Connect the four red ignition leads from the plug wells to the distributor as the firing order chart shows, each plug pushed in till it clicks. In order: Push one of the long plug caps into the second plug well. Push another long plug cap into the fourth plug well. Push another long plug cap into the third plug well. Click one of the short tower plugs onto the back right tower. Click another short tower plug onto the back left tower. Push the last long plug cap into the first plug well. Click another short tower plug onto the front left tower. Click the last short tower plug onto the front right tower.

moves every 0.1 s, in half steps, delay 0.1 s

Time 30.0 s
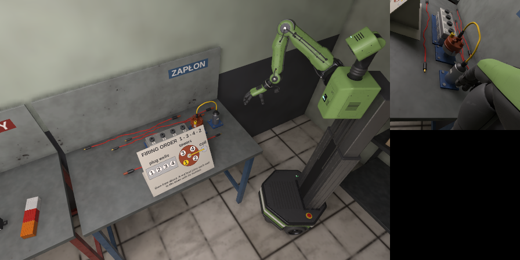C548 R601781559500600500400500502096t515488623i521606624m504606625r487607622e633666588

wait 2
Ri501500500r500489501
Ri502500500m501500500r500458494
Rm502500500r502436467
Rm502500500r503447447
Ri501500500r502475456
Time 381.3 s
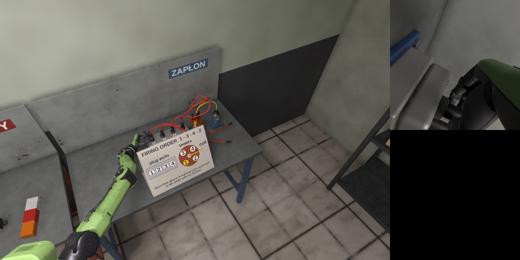C548 R429808510591508541459494591014t507530623i523559625m503560624r490543556e416767408

R500526500
R502526498496500501500
R504528501
R506528501
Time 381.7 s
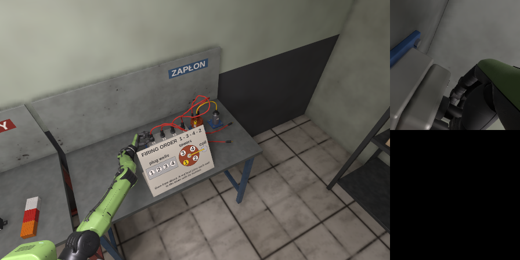C548 R429809510591508541459493591014t506530623i523559625m503560624r490543556e416767408

R506530503493496503500
R503530505493494503500
R501530504
R499532504
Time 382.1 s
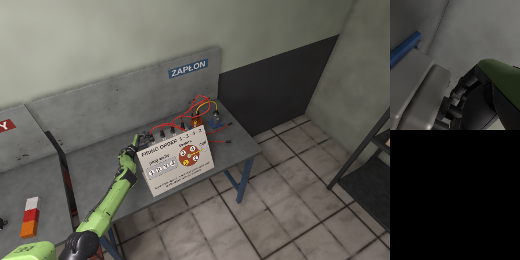C548 R429809510590508543457494590014t505530623i522559625m503560624r490543556e416767408

R500532500
R500534498496500501500
hold
hold
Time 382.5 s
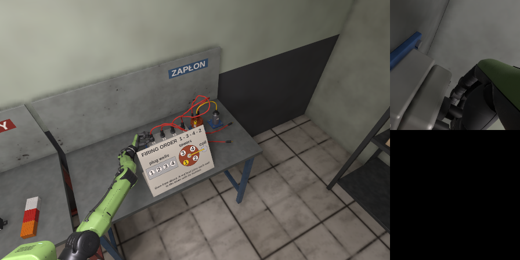C548 R429809509590508543458493590014t505530623i522559625m503561625r490543556e416767408

R502526498496500501500t510528490i499486494m501487494
R500520498498500500500t504510498i500495498m501495498
R500516500498500500500t500499500i500501500m500501500
R498512498498500500500
R498510498t501499500i500502500m499502500
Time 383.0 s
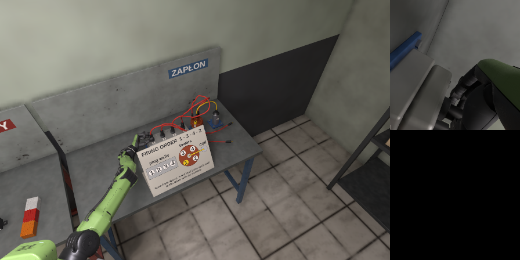C548 R429810509590507542458493591017t504528623i522560625m504562625r490543556e416767409

R500508500498500500500t501498500i500503500m500502500
Rt503493500i501509500m500508500r500499502
Rt507490501i502514500m502510500r500499505
Rt508494501i503514500m502507500r500499505
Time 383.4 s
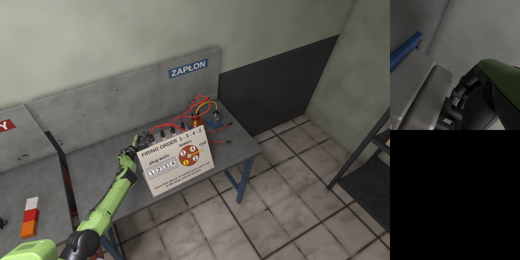C548 R429810509591507542459493591023t505526623i521563625m503565625r490543556e416767408

Rt507498501i502507500m502503500r500499505
Ri501500500r500499505
R496498497t503505500i500497500m501497500r500498505
R485496493502500498500i499496500m501496500
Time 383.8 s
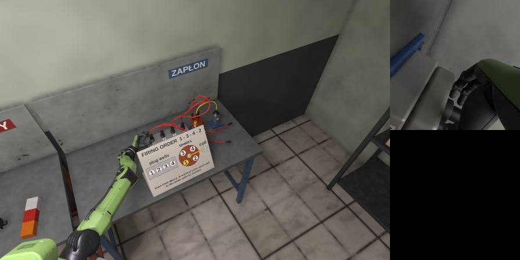C548 R429811509590507542458493591038t513520624i524575625m505572625r490541562e416767408

R472492487502502498500t501504500i500496500
R451482480505504497500i500496500
R430472472507504497500i500500501
R416462472508502499500t501508499i499497500m500496499r500501498
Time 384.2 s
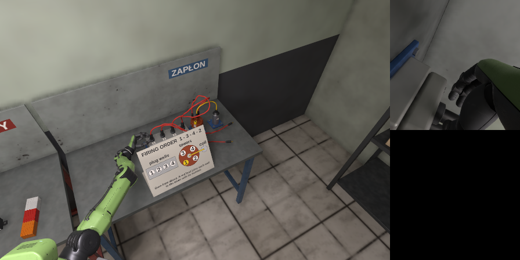C548 R421808506591504541460492591029t515525624i524570625m506568625r490540566e414765409

R409456475508498503500t500501500i500499500m500499500r500501500
R407454474507494505500t500507499i500495499m500497499r500500499
R407452472507492505500t499496501i501500500m500502501r500500501
R408454470505488507500
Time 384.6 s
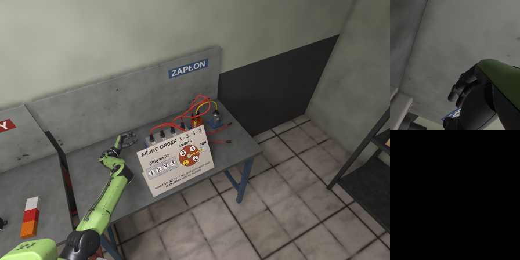C548 R400799500590505543458485589022t515529624i524567625m506566624r490540565e410760411

R408456470503486509500r500500501
R408458468503482509500t500498500
R406460468502478511500i499500500m500501500
R406462470500474510500
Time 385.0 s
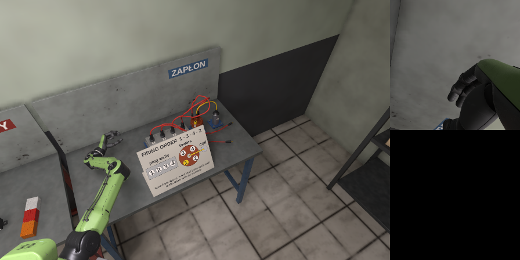C548 R382790495585508552450481584028t514525625i524568625m506568625r490540566e408756412

R407464472500472512500
R407466474500468512500
R408472478498466512500
R412476481496464512500
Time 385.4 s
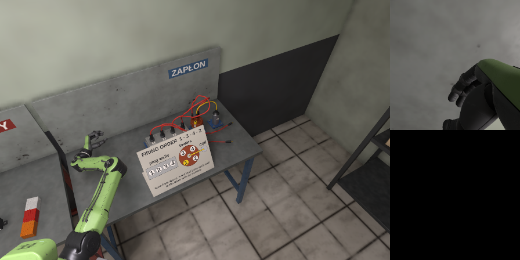C548 R358782489568516571433475570028t515525624i523568625m506569625r490540566e405749412

R416480484496464512500
R419482488494464511500
R423486489494466511500
R425490489492466511500
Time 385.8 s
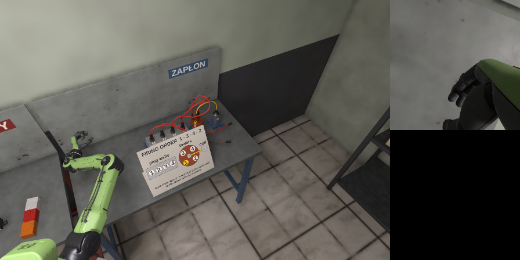C548 R339778487545524586419471551028t515525624i523568625m506569625r490540566e402743412

R425492489490464509500
R429490490490466509500
R431490488488466508500
R435490487487466506500
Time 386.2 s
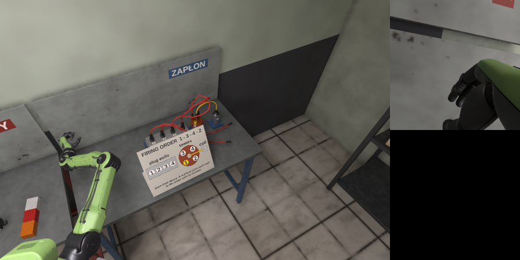C548 R324776485524531592411468534028t515525624i523568625m506569625r490540566e400739412

R441490486485466506500
R448490485485466506500
R465492488489474504500
R485496495
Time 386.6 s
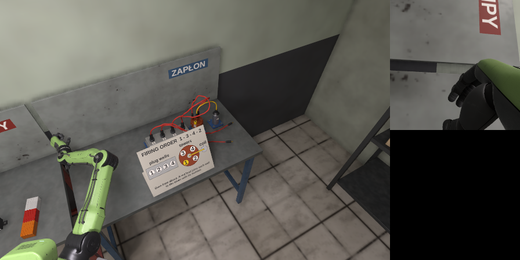C548 R310775482499542591407467514028t515525624i523568625m506569625r490540566e399735411

hold
R500500500500500500500
hold
R500498498500498500500
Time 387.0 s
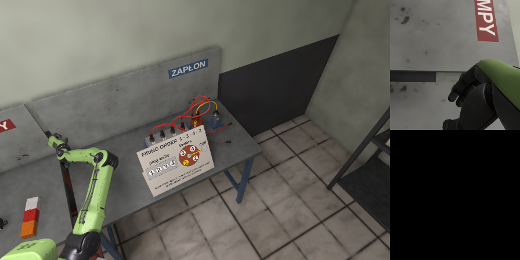C548 R308775481494544590406467510028t515525624i523568625m506569625r490540566e399735411

R490494498496492501500
R478490496491484503500
R469488491488476502500
R466488484484472501500
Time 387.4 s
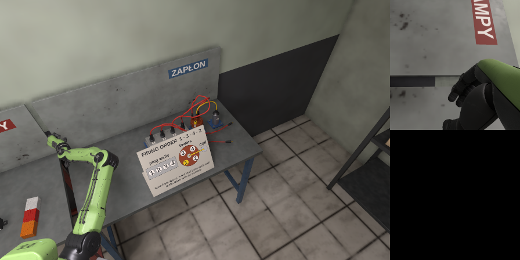C548 R304774480485548587406466503028t515525624i523568625m506569625r490540566e399734411

R467488480482470501500
R471488477480470499500
R476490474480470497500
R480490472479470494500
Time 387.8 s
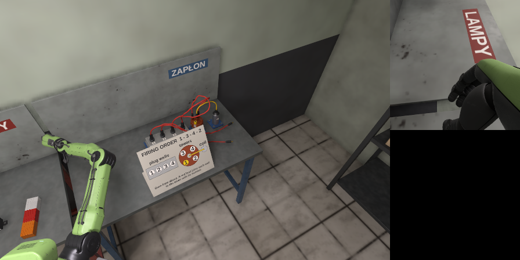C548 R297771476467559574407465487028t515525624i523568625m506569625r490540566e396729410

R487488471479472492500
R491486468477474490500
R496484465478474488500
R502484462478474486500
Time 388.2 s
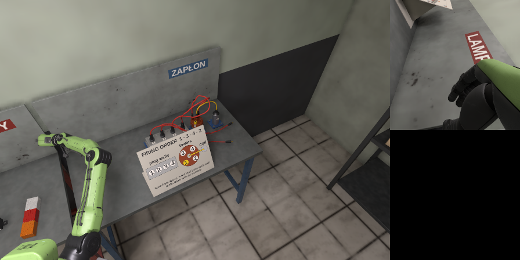C548 R294769468458572555409467473028t515525624i523568625m506569625r490540566e392724409

R506484465480478486500
R508484467482482489500
R509486471484486489500
R508490479489490490500
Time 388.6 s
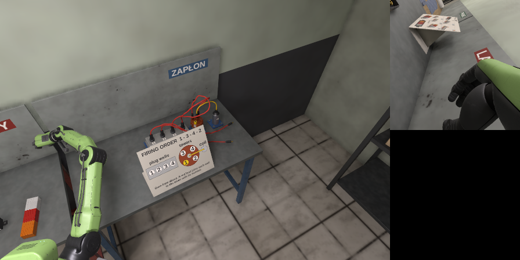C548 R295767461457582538412471464028t515525624i523568625m506569625r490540566e390721408

R504494488495494495500
hold
hold
R500500500
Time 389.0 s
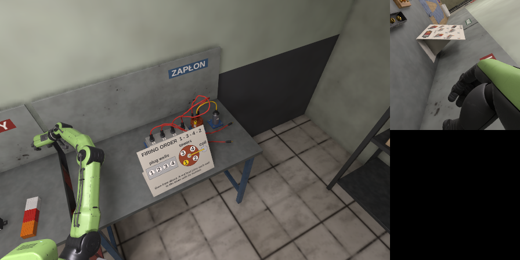C548 R296765458459586531412472461028t515525624i523568625m506569625r490540566e388720407

E499498
E491482
E479458
E468437
E468436
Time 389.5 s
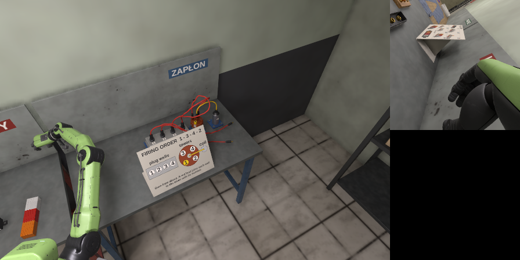C548 R296765458459586532412472461028t515525624i523568625m506569625r490540566e388720407

E477455
hold
hold
hold
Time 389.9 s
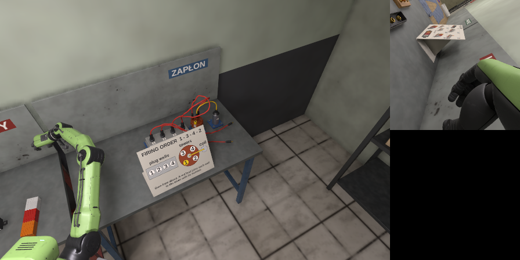C548 R296765458459586532412472461028t515525624i523568625m506569625r490540566e388720407

hold
hold
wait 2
B498500502
B493500504
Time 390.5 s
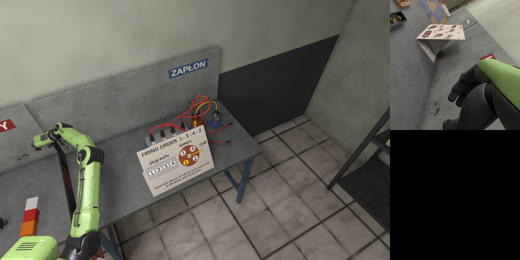C548 R295766458459586531412472461028t515525624i523568625m506569625r490540566e388720407

B488500508
B484500511
B479500514
B474500517
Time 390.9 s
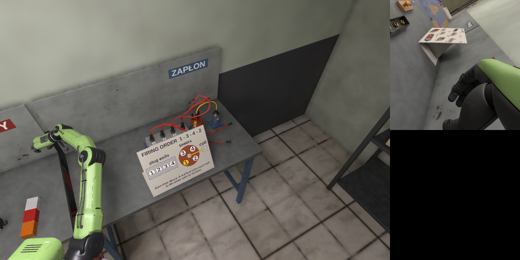C548 R297766454458586530413472459028t515525624i523568625m506569625r490540566e390720405

B470499520
R502498498 B466499523
B462499525
R500498498 B457499527
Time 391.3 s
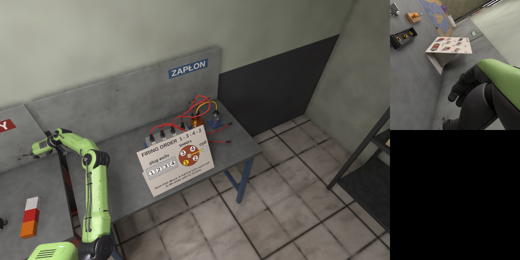C548 R300766442456586527417472452028t515525624i523568625m506569625r490540566e397720401

B454499530
B450498533
B447498535
R500500498 B443498536
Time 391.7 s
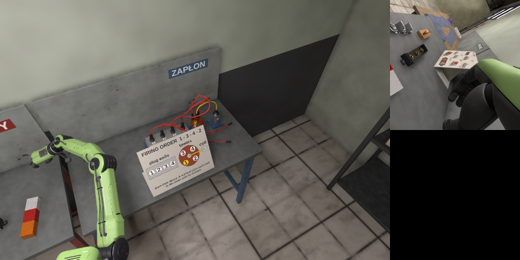C548 R305765427454586523422472444028t515525624i523568625m506569625r490540566e406720395

B440498538
B437498541
B435497542
B433497544
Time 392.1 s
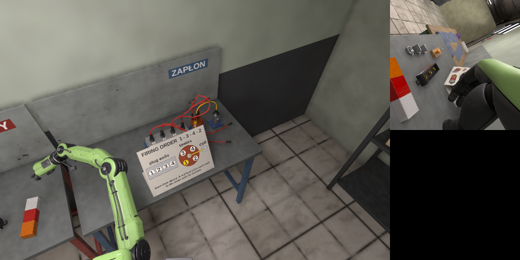C548 R315765409451586517430472435028t515525624i523568625m506569625r490540566e419720390

B432497544
B430497545
R500500500 B428497547
B427497547
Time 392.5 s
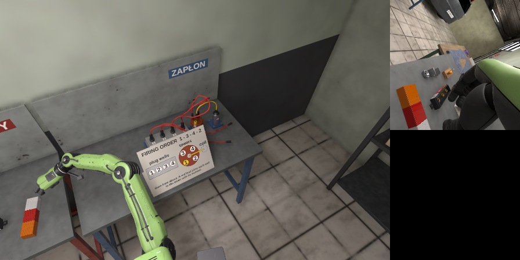C548 R327766392449586510438472426028t515525624i523568625m506569625r490540566e430720387

B426496548
B426496548
B426496547
B426497546
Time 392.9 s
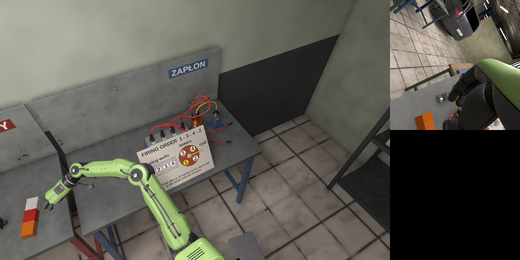C548 R343765374448586503450472418028t515525624i523568625m506569625r490540566e446720385

B426497547
B428496547
B429496547
B430497544
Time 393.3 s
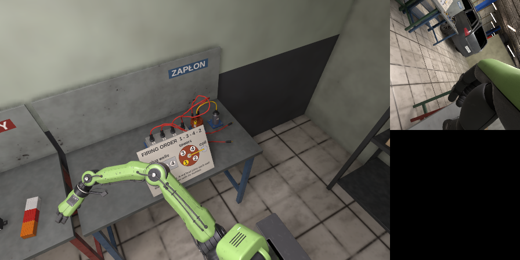C548 R362765359448586495463472411028t515525624i523568625m506569625r490540566e463720385

B431497543
B434497543
B436497541
B439497539
